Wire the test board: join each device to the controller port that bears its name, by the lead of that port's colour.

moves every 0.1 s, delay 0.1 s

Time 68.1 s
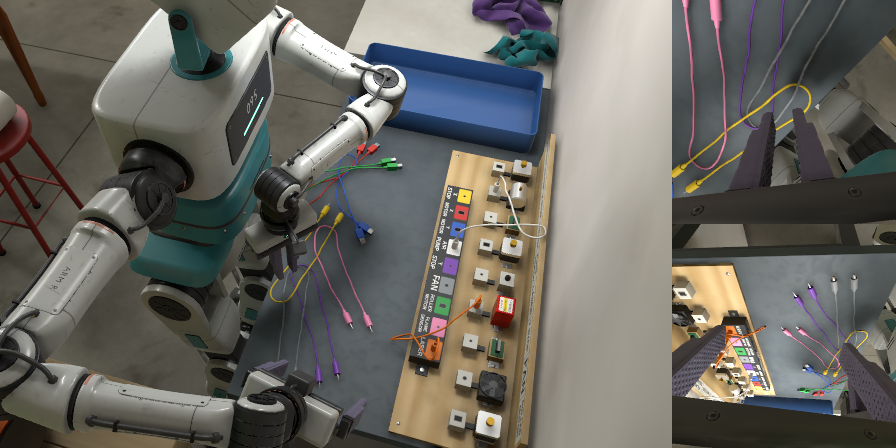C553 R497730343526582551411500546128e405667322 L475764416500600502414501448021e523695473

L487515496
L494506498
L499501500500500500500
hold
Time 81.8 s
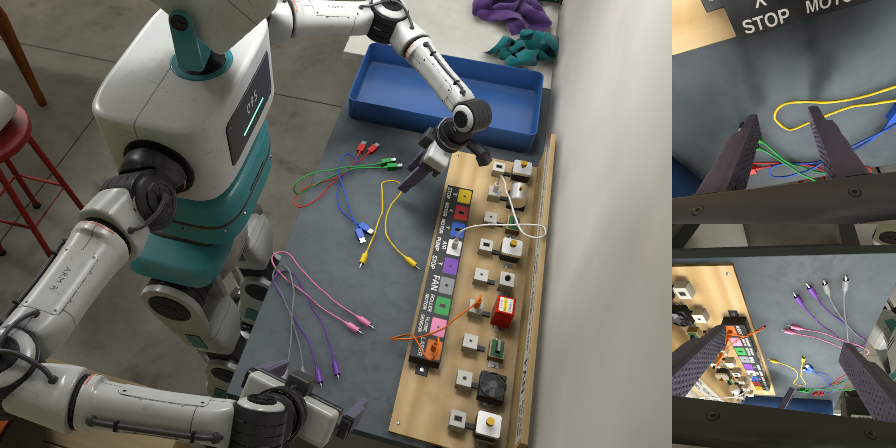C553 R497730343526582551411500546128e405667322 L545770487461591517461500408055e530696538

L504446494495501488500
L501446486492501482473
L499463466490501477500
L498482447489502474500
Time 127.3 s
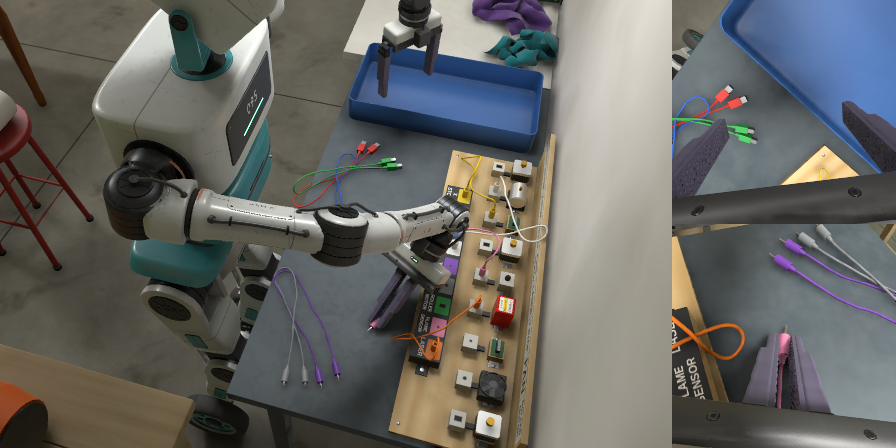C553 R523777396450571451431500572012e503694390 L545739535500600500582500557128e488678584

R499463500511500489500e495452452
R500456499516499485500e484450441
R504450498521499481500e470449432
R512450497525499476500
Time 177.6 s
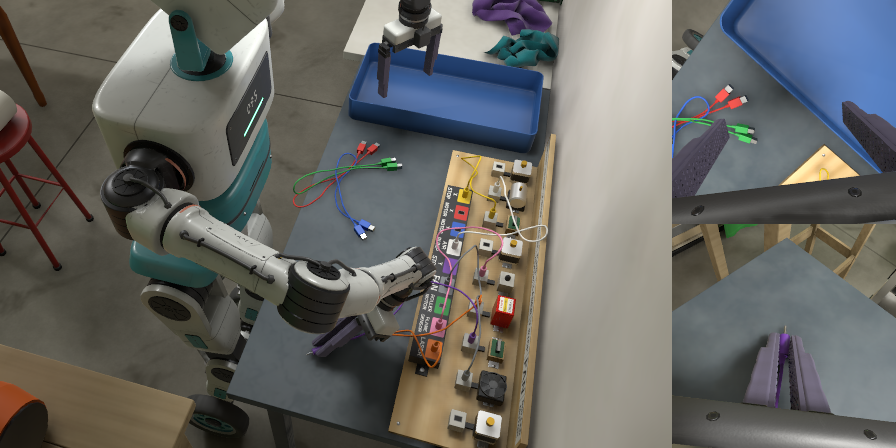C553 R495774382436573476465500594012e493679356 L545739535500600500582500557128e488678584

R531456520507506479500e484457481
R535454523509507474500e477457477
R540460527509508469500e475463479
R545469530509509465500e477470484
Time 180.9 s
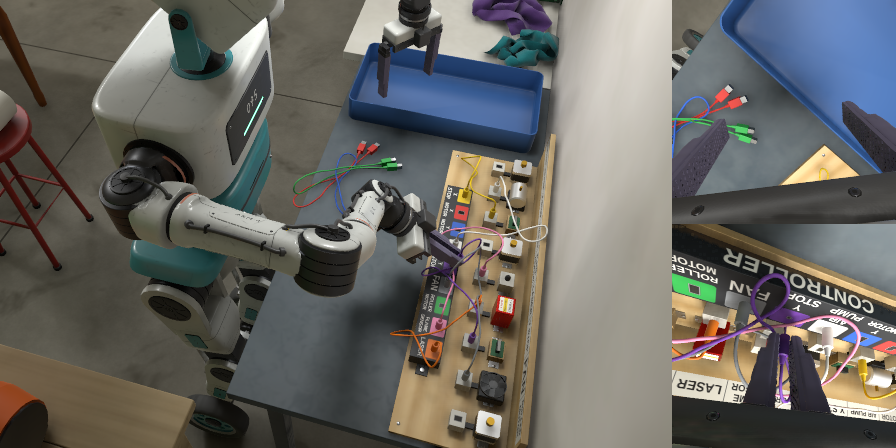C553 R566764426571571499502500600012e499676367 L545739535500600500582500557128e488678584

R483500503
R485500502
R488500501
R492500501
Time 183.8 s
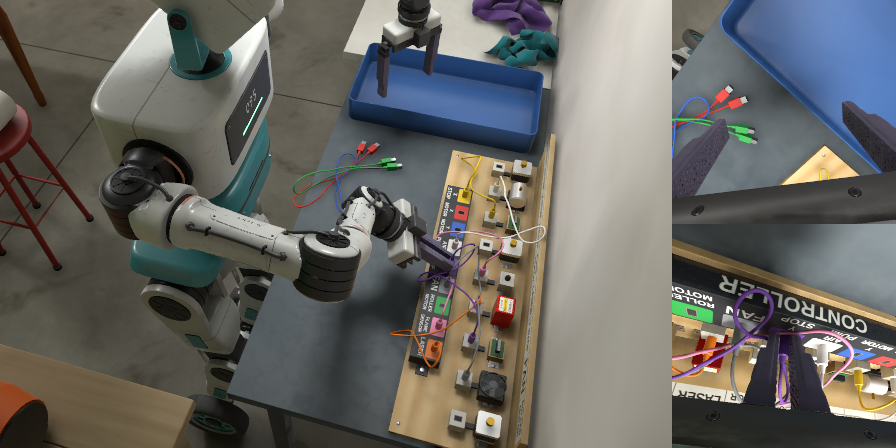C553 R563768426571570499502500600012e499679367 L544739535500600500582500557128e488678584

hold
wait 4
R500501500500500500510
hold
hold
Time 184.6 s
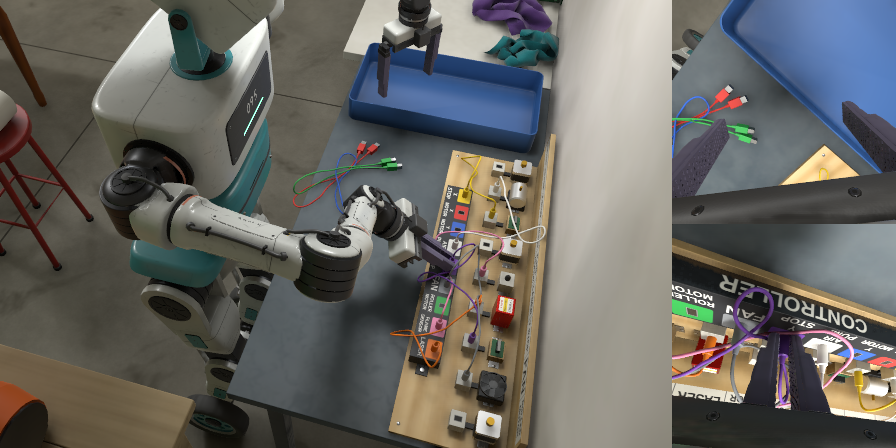C553 R563768426571570499502500600012e499679367 L545739535500600500582500557128e488678584

hold
hold
hold
R498495500 L497502498501499500460
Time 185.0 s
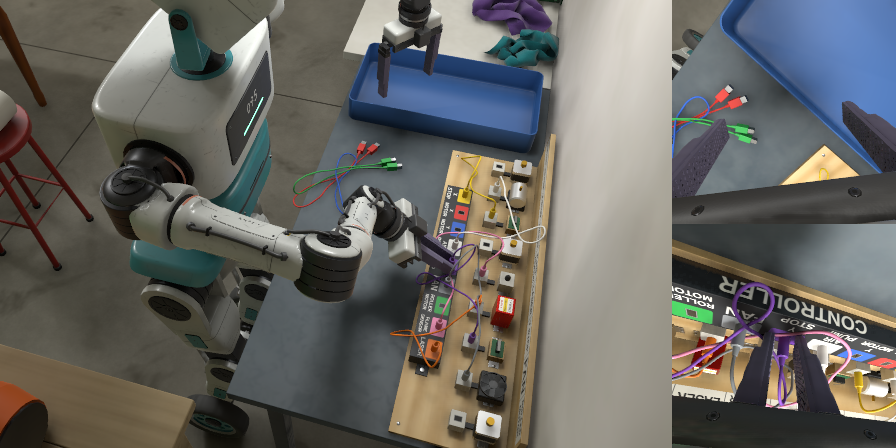C553 R563769426571571499502500600022e499679367 L545739535500600500582500557128e488678584

R494488500 L492505494502497501460
R490475500500499501500e497479495 L484511488504492504460
R489458501500497501500e492463488 L474518481508485507500
R485451491500494501508e483459477 L466524475511478512500
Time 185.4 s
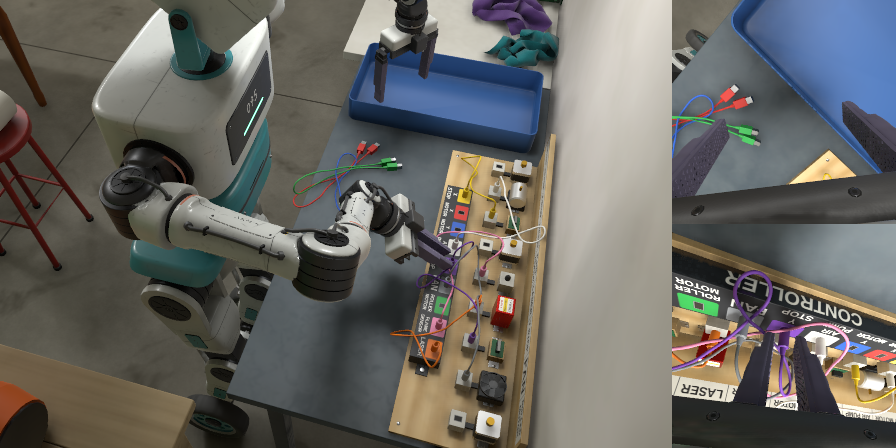C553 R561763426571571499501500600022e498675365 L541741532498600504578500562128e490678583

R478455474500490502500e467460457 L461526472513472516500
R471467460500486503500e452467444 L460525470512468519500e539505474
R463483450499484504500e438478438 L460524470510466521500e531508476
R460492447499483504500e427485442 L459523471507467522460
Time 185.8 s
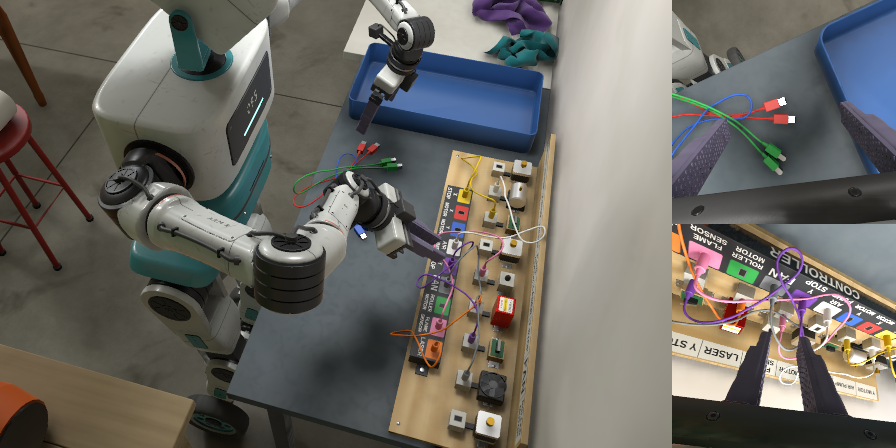C553 R549743413567573511484500599030e477656341 L522754519466593516542500591102e509681571

R459495447499482504500e421485454 L458523470504468523460
R463496453499483503500e426487469 L463519473502473519460
R472496464499486503500e439504477 L472514479500483512460
R478497470499489503500e448521480 L479510484499489507460
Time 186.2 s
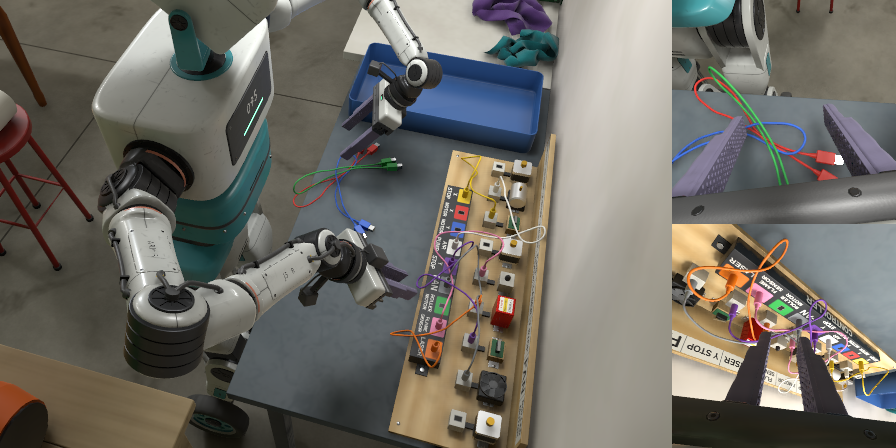C553 R534740394560576525461500592030e451652327 L506762508437578502502500600077e512687568

R480498471498490502500e451530483 L481508485499491506461
R478498469498490502540e449540486 L483507487499493505500
R474497466498488502540e448548492 L487505490
R471496462498487502540e450546499 L489504493
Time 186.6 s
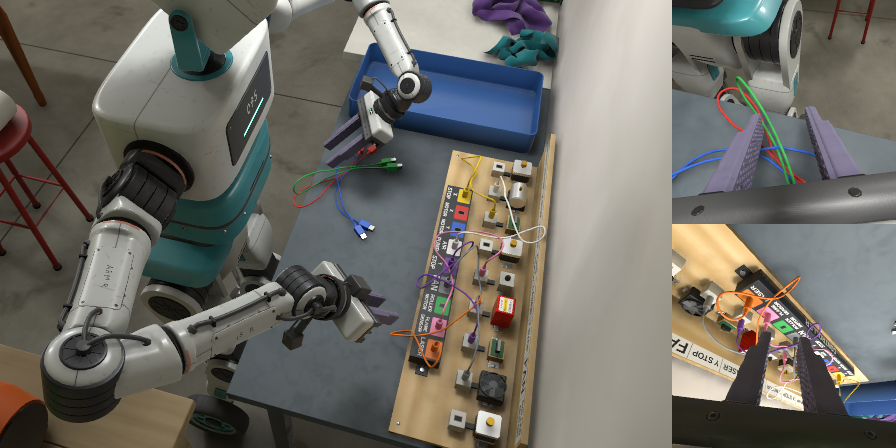C553 R524739381553578533447500585030e427665320 L498766501430571491488500599044e512690568

R467494456498486503540e456540505 L493503495
R462490449498485503540e460529509 Le502500499
R460487448498487502540 L500500500
R460486448498490502540
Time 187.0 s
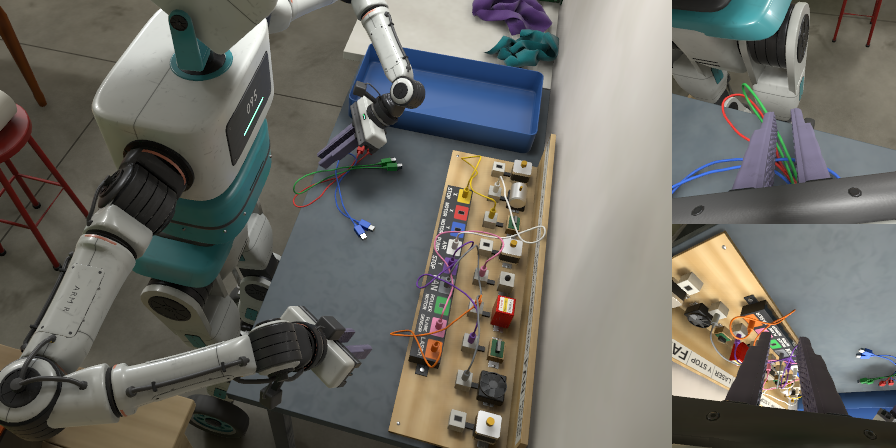C553 R510735362543580542431500572030e407683321 L494768499430571491487500599017e512691567

R471488460498494502540
R482493475498497502540
R491497486499499501540
R497499494500500501540
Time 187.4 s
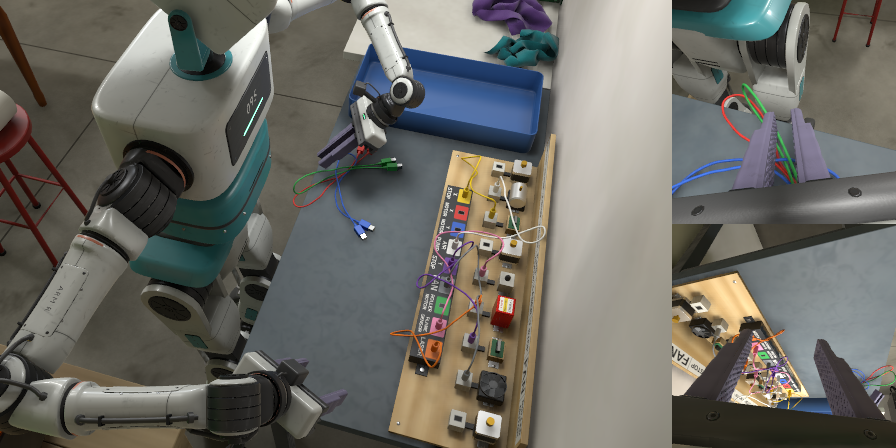C553 R496730345537581545423500564070e398689325 L494767499430571491487500599017e512690567

R499501498500501501540
R500501500499500500524
R500500500499500500500
hold
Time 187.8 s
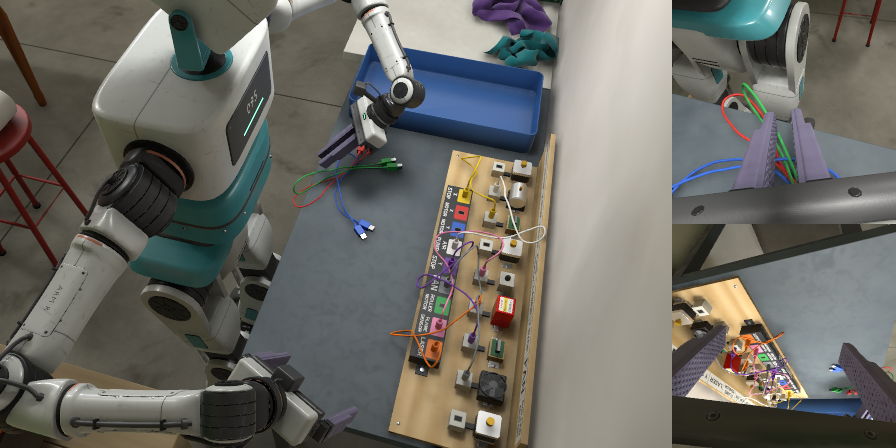C553 R495730344537582544423500564128e397689325 L494767499430571491487500599017e512690567

hold
L501500496500492500504
L502502493501486500500
L501509494500486500500
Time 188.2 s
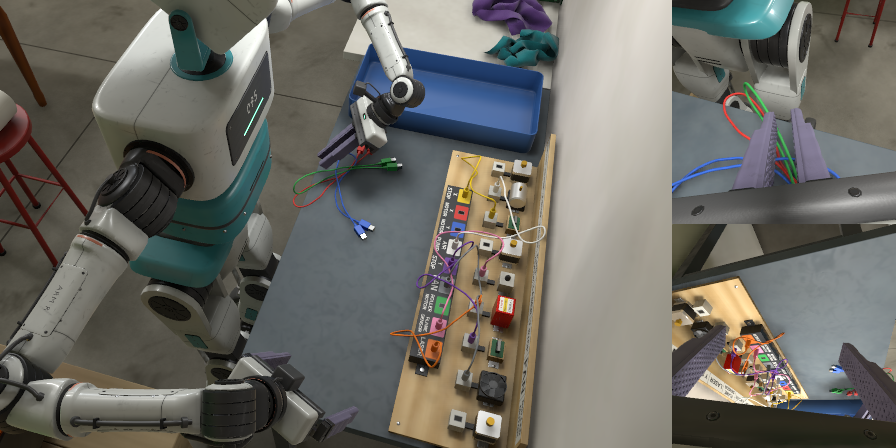C553 R495730343537582544423500564128e397689325 L495767498430571487482500598017e511690568

L501516496500488500495
L501515498500493500500
L500509499500498500479
L500504500
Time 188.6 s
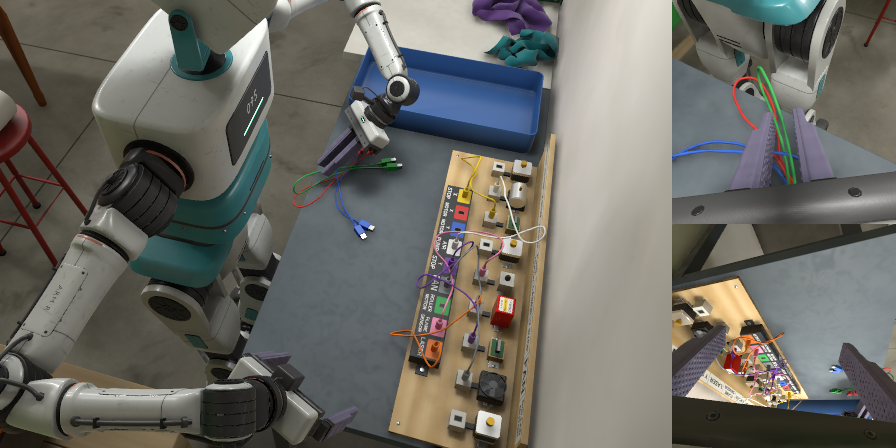C553 R495730343537582544423500564128e397689325 L495773496433571476466500594019e508691571

hold
L500500500
L500498500
L502491500
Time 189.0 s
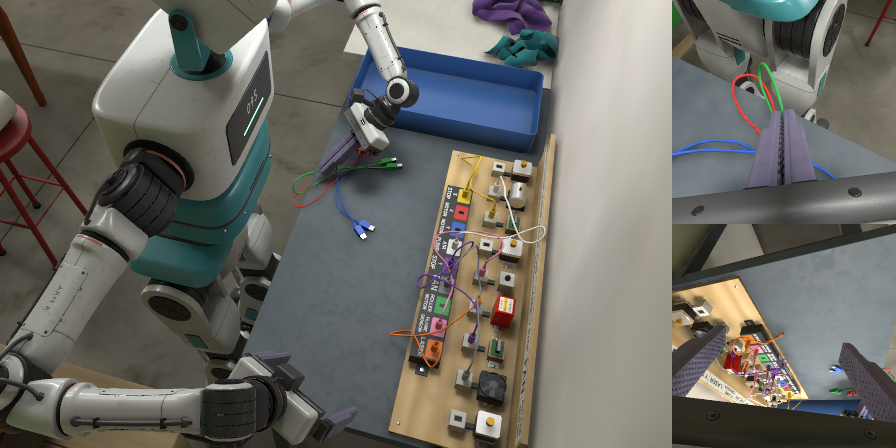C553 R495730343537582544423500564128e397689325 L495774496433571476466499594002e508692571

L503480501
L506462501
L508446501
L508435501
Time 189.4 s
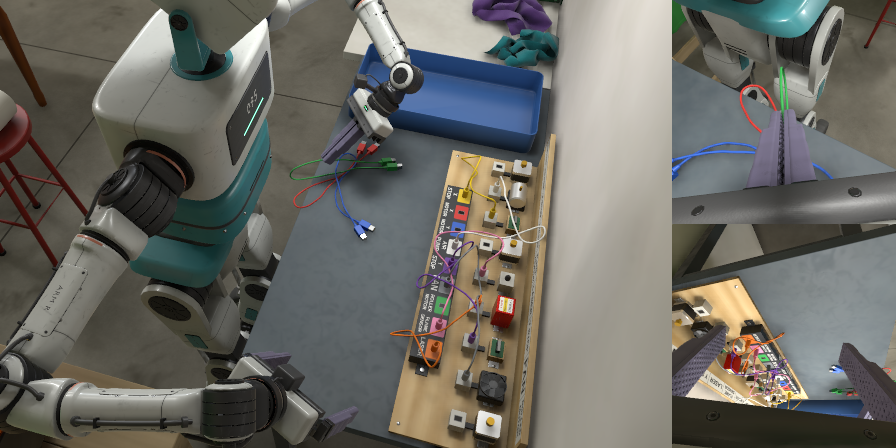C553 R495730343537582544423500564128e397689325 L497761496434571476466500594002e506689573

L507429500
Re500501500 L508427500e499480502
L508427499500498501500
L508428499500490501500
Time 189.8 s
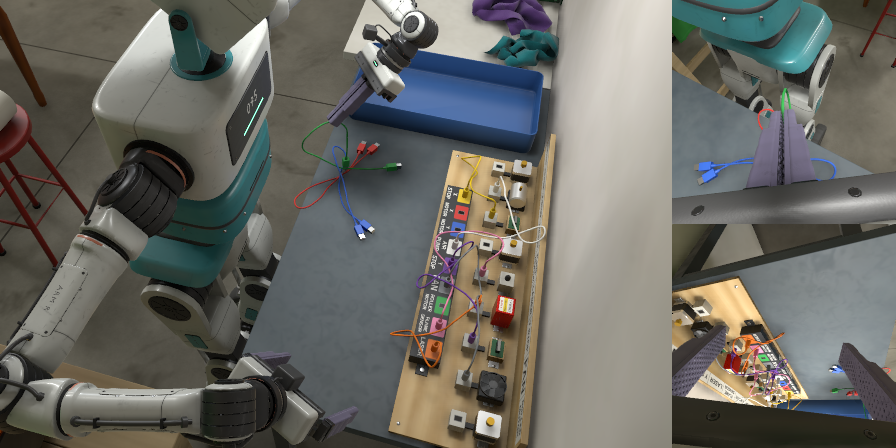C553 R495730343537582544423500564128e397689325 L501730497435572476465500594002e503680575

L507429500499481502500
L507431500499474502500
L507434499500471501500
L507439498500471501500
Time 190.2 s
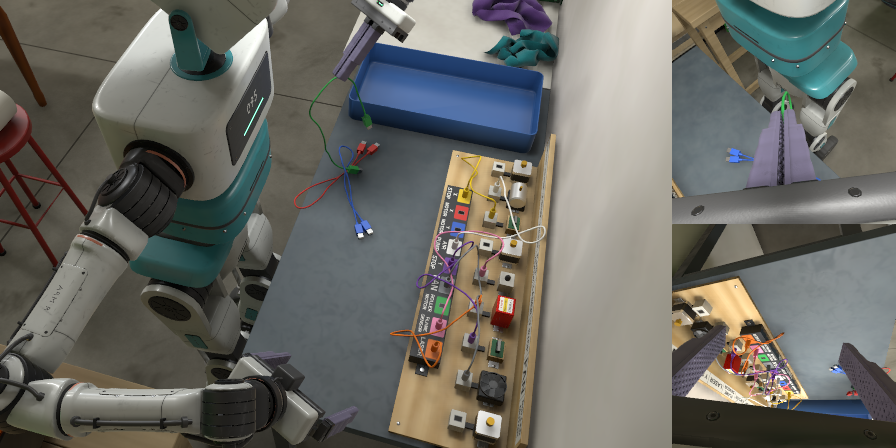C553 R495730344537582544423500564128e397689325 L504699496445571456438500578002e497675580

L507445499499474501500
L505460499499481501500
L503476499499488501500
L502489499499494501500
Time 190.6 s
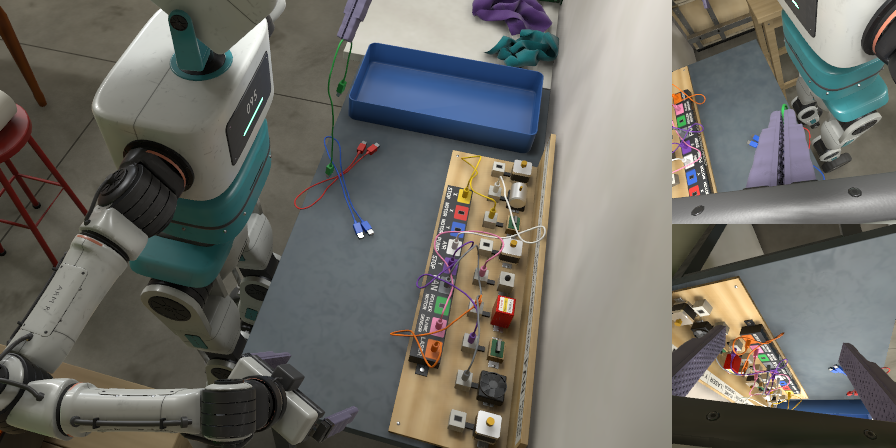C553 R495730343537582544423500564128e397689325 L507678496463571440415500553002e491673583

hold
L500500500500500500500
hold
L500500500
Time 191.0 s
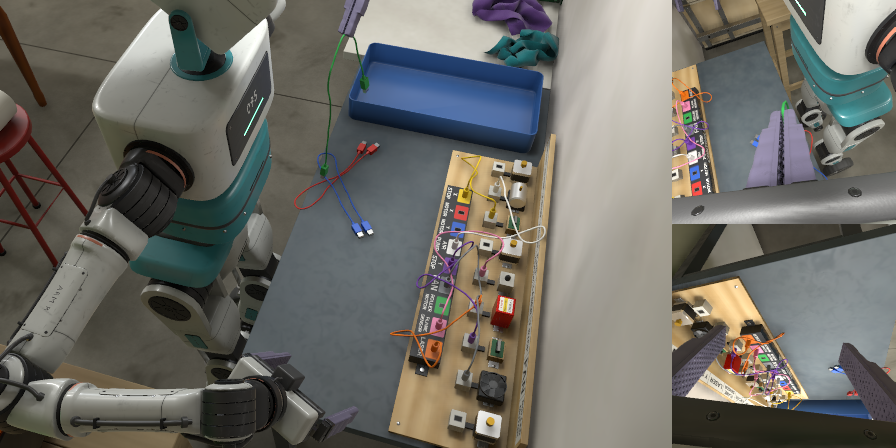C553 R495730343537582544423500564128e397689325 L507677496465571439413500550002e490673583

hold
hold
hold
hold
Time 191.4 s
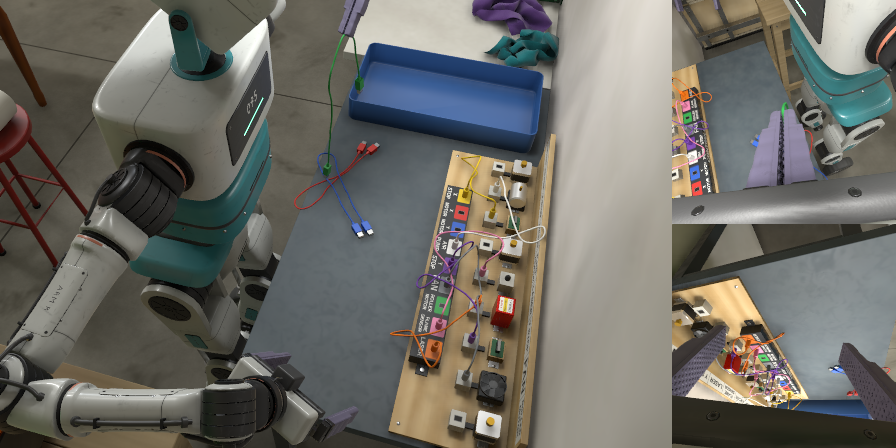C553 R495730343537582544423500564128e397689325 L507677496464571439413500550002e490673583

hold
hold
hold
hold
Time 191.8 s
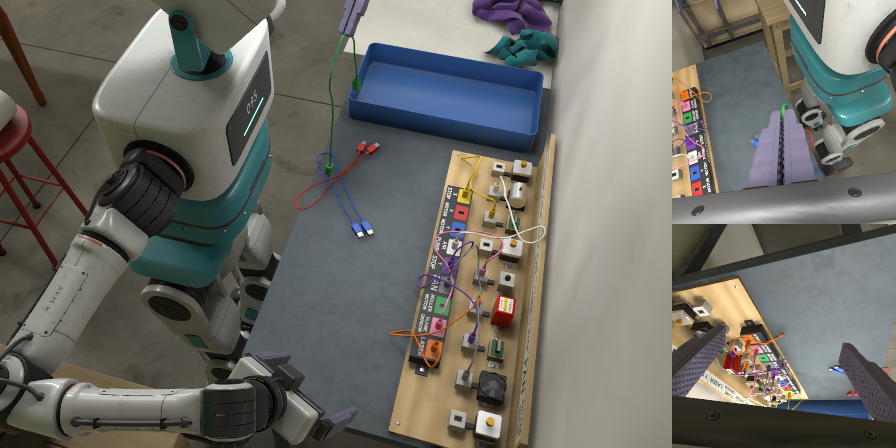C553 R495730343537582544423500564128e397689325 L507677496464571439413500550002e490673583

hold
hold
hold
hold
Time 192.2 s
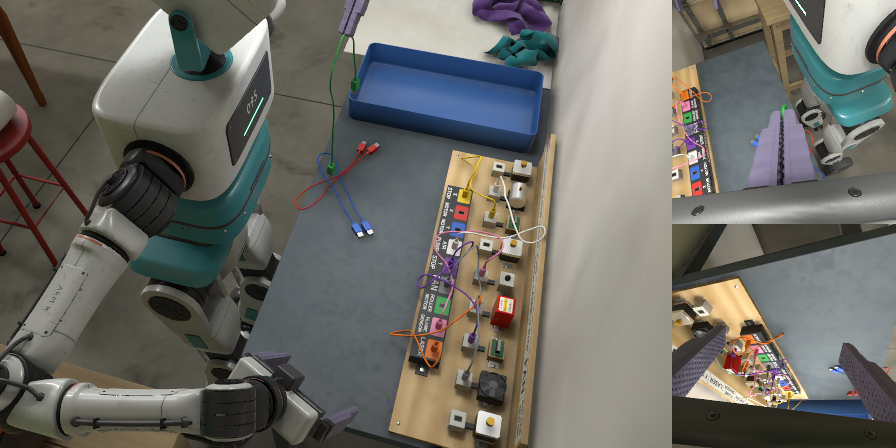C553 R495730343537582544423500564128e397689325 L507677496464571439413500550002e490673583

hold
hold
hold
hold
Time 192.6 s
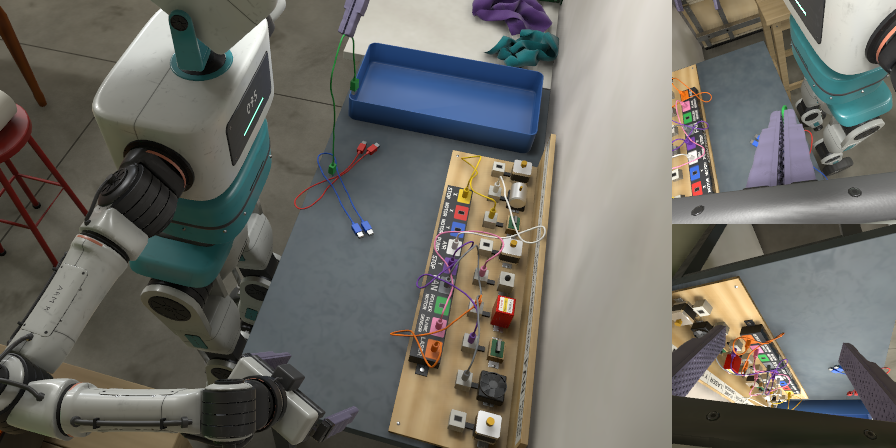C553 R495730343537582544423500564128e397689325 L507677496464571439413500550002e490673583

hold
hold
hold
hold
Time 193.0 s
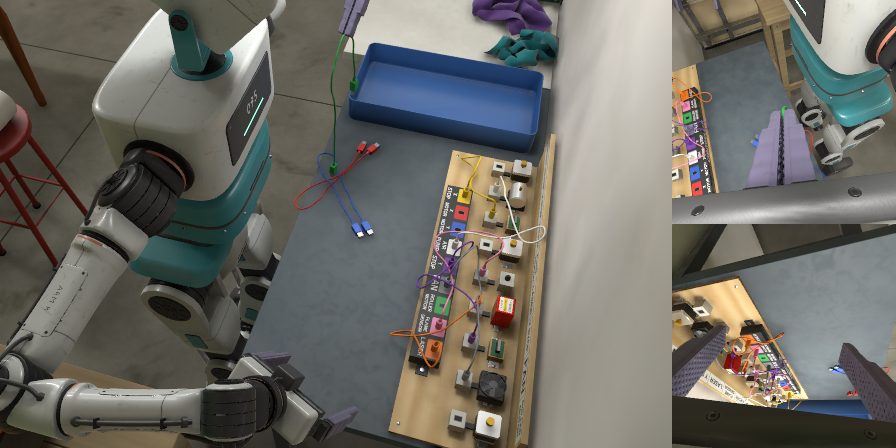C553 R495730343537582544423500564128e397689325 L507677496464571439413500550002e490673583

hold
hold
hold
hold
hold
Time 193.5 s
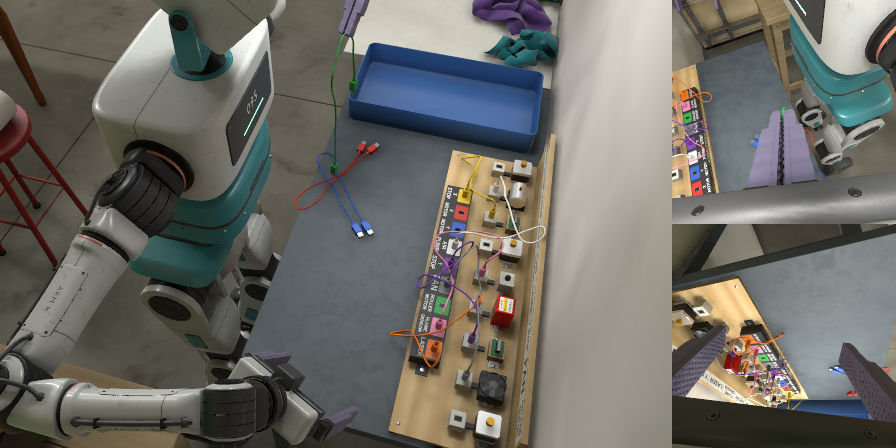C553 R495730343537582544423500564128e397689325 L507677496464571439413500550002e490673583

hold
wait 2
L501500492
L502500481
L503501464e519488489
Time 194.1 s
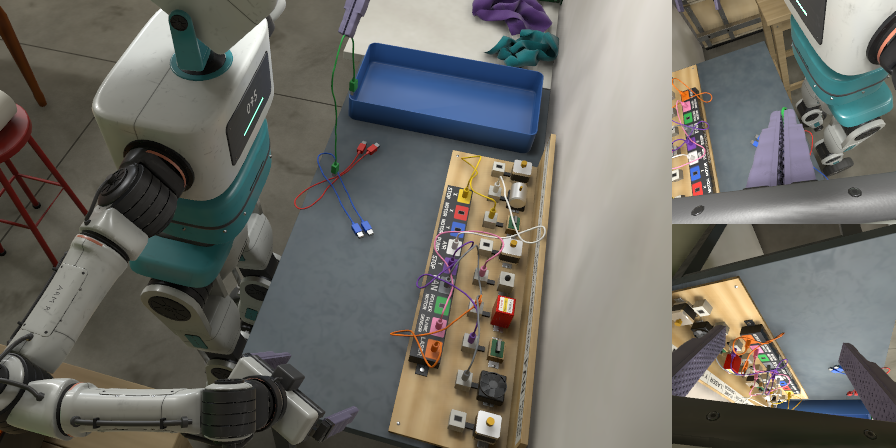C553 R495730344537582544423500564128e397689325 L507677495464571439413500550002e491672582

L504501449
L505500439
L505500434
L505500433
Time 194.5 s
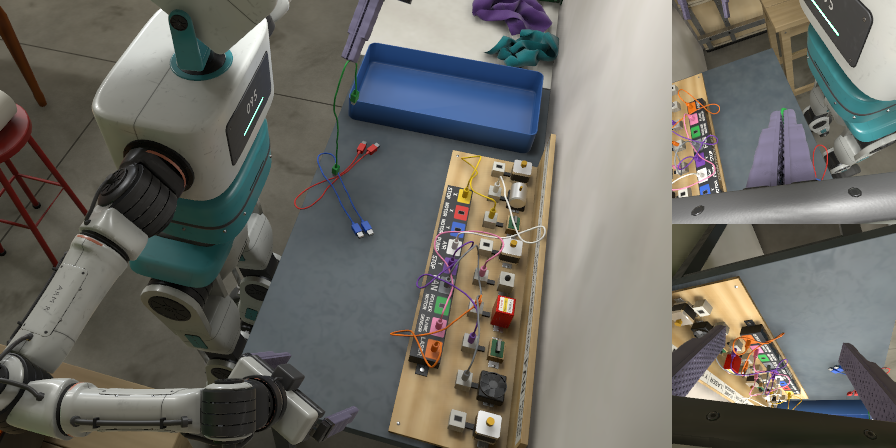C553 R495730343537582544424500564128e397689325 L509677474464571440414499551002e504666574

L506500433e534478456
L506500432
L506500432
L506501432
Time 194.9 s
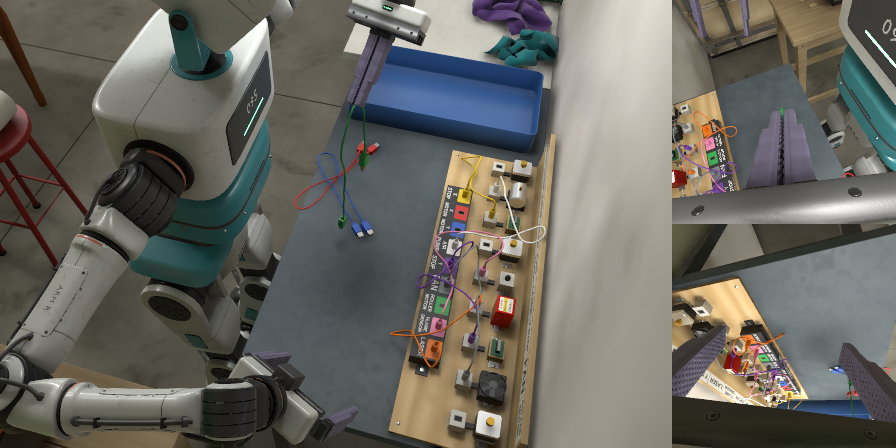C553 R495730343537582544424500564128e397689325 L511677444464571440414499551002e520656553

L506501432
L505502432e513488441
L505505433e508491440
L506512434e506499441
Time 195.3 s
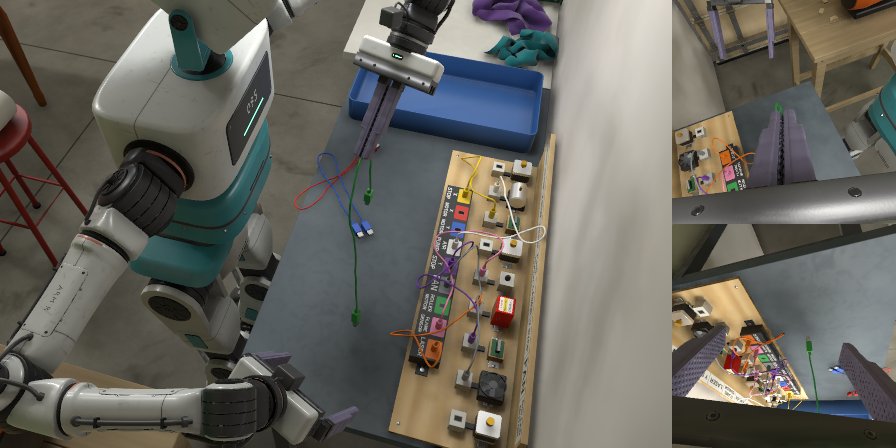C553 R495730343537582544424500564128e397689325 L513679411464571440414499551002e530650520

L506521438499500500500e504508443
L503533449499501500500e502514454
L500545466499503499500
L496550498499506499500
